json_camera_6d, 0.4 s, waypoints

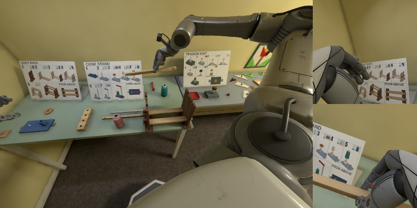R -9 -197 612, -39 73 56, -18 -66 73, 3, tips 16 38 134, 17 65 135, 7 49 68, -12 47 60. L -554 14 409, -8 0 100, 59 80 5, 45, tips 14 -20 134, 25 -81 135, 7 -81 135, -11 -82 132. Base. Head -30 47. Camera 635, 0 -68 -73
{"right": {"position": [-0.009, -0.197, 0.612], "rotation": [-0.901, -0.188, -0.390, -0.181, -0.656, 0.733], "gripper": 0.003, "thumb": [0.016, 0.038, 0.134], "index": [0.017, 0.065, 0.135], "middle": [0.007, 0.049, 0.068], "ring": [-0.012, 0.047, 0.060]}, "left": {"position": [-0.554, 0.014, 0.409], "rotation": [0.802, -0.594, 0.058, 0.592, 0.804, 0.048], "gripper": 0.045, "thumb": [0.014, -0.020, 0.134], "index": [0.025, -0.081, 0.135], "middle": [0.007, -0.081, 0.135], "ring": [-0.011, -0.082, 0.132]}, "base": [0.000, 0.000, 0.000], "head": [-0.522, 0.820]}

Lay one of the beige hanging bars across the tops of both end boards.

{"right": {"position": [-0.009, -0.197, 0.612], "rotation": [-0.902, -0.187, -0.389, -0.181, -0.655, 0.734], "gripper": 0.000, "thumb": [0.017, 0.067, 0.121], "index": [0.023, 0.036, 0.122], "middle": [0.007, 0.048, 0.068], "ring": [-0.012, 0.047, 0.060]}, "left": {"position": [-0.554, 0.014, 0.409], "rotation": [0.802, -0.594, 0.058, 0.592, 0.804, 0.047], "gripper": 0.045, "thumb": [0.013, -0.020, 0.134], "index": [0.025, -0.082, 0.135], "middle": [0.007, -0.082, 0.135], "ring": [-0.011, -0.082, 0.132]}, "base": [-0.087, -0.004, -0.059], "head": [-0.522, 0.820]}
